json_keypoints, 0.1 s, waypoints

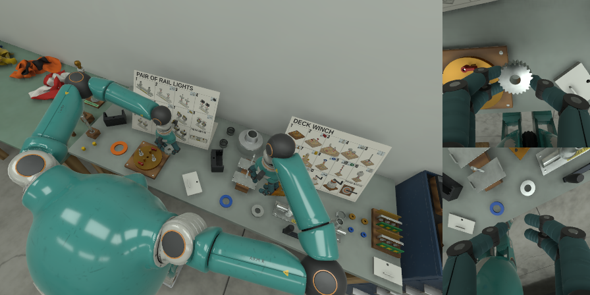R 309 -382 261, 1 0 -100, -43 -90 -1, 22, tips 0 -20 145, 12 19 146, -12 19 146. L 393 36 97, 2 0 -100, -12 -99 0, 32, tips 0 25 146, 12 -25 147, -12 -23 146. Base. Camera -61 -318 954, 54 14 -83, 36 -93 9
{"right": {"points": [308.1, -382.2, 381.4, 318.4, -363.0, 261.5, 300.3, -400.8, 261.2], "thumb": [0.0, -20.2, 145.3], "index": [11.5, 19.1, 146.1], "middle": [-11.5, 18.6, 146.2]}, "left": {"points": [390.8, 35.6, 216.8, 389.7, 9.9, 96.8, 396.0, 61.3, 96.9], "thumb": [0.0, 24.7, 145.6], "index": [11.5, -25.3, 146.8], "middle": [-11.5, -22.8, 146.2]}, "base": [0.0, 0.0, 0.000]}

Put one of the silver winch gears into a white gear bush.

{"right": {"points": [308.7, -382.0, 381.6, 319.0, -362.9, 261.8, 300.9, -400.6, 261.5], "thumb": [0.0, -20.3, 145.3], "index": [11.5, 19.0, 146.2], "middle": [-11.5, 18.2, 146.1]}, "left": {"points": [367.4, 112.6, 241.6, 367.8, 95.2, 121.4, 369.3, 132.0, 121.8], "thumb": [0.0, 14.5, 142.5], "index": [11.5, -14.6, 143.9], "middle": [-11.5, -16.7, 144.5]}, "base": [-0.1, 0.0, 0.000]}
